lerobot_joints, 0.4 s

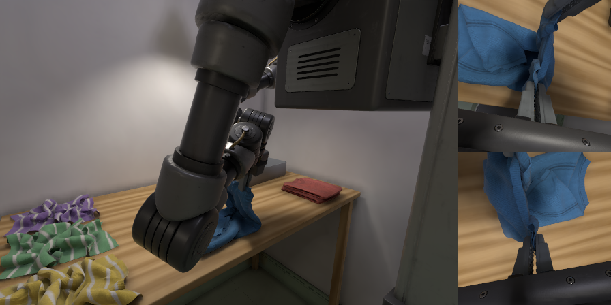R joints 83 -8 -111 77 -58 3 -12, 460 95 152, -8 20 -98, -14 97 21, 6. L joints 6 20 -55 135 3 -102 66, 337 84 154, 40 -14 -91, 13 -97 21, 4. Torso joints 885. Base. Camera -178 468 391, 82 -53 -21, -54 -84 2
{"right_j1.pos": 83.4, "right_j2.pos": -8.4, "right_j3.pos": -111.2, "right_j4.pos": 77.4, "right_j5.pos": -57.7, "right_j6.pos": 3.2, "right_j7.pos": -11.7, "right_grip.pos": 5, "left_j1.pos": 6.1, "left_j2.pos": 19.6, "left_j3.pos": -55.0, "left_j4.pos": 135.0, "left_j5.pos": 2.8, "left_j6.pos": -102.4, "left_j7.pos": 66.1, "left_grip.pos": 4, "t1.pos": 884.7, "forward.pos": 0.0, "left.pos": 0.0, "turn_left.pos": 0.0}

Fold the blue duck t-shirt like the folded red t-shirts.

{"right_j1.pos": 83.3, "right_j2.pos": -3.2, "right_j3.pos": -110.4, "right_j4.pos": 82.1, "right_j5.pos": -58.0, "right_j6.pos": 1.0, "right_j7.pos": -8.6, "right_grip.pos": 6, "left_j1.pos": 7.1, "left_j2.pos": 16.0, "left_j3.pos": -55.5, "left_j4.pos": 132.5, "left_j5.pos": 3.1, "left_j6.pos": -102.5, "left_j7.pos": 61.9, "left_grip.pos": 6, "t1.pos": 884.7, "forward.pos": 0.0, "left.pos": 0.0, "turn_left.pos": 4.0}
